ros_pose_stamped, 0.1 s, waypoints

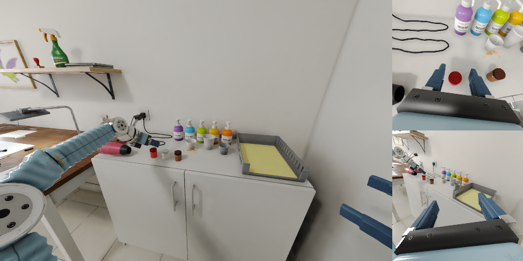R 325 -272 174, 82 57 -7, 56 -76 34, 94. L 616 374 84, 74 -19 -64, -25 -97 1, 57. Camera 62 20 397, 91 19 -36, 21 -98 0
right_pose: {position: {x: 0.3254, y: -0.2717, z: 0.1737}, orientation: {x: -0.649, y: -0.337, z: -0.676, w: 0.090}}
right_gripper: {position: 0.0940}
left_pose: {position: {x: 0.6164, y: 0.3743, z: 0.0841}, orientation: {x: 0.898, y: -0.112, z: 0.422, w: 0.056}}
left_gripper: {position: 0.0565}

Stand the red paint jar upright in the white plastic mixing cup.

right_pose: {position: {x: 0.3253, y: -0.2717, z: 0.1736}, orientation: {x: -0.649, y: -0.337, z: -0.676, w: 0.090}}
left_pose: {position: {x: 0.6161, y: 0.3746, z: 0.0730}, orientation: {x: 0.896, y: -0.110, z: 0.426, w: 0.053}}
